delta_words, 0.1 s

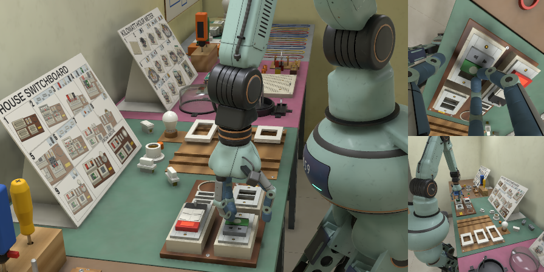R 42 538 896, -1 100 0, -98 -1 21, 38, tips 0 -60 147, 9 5 147, -9 5 146. Base. Camera 611, -1 39 92, 100 3 0

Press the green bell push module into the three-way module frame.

R right 2 down 6 near 1 tipright 1 close 1t500500500i500500500m500500500 B500500500
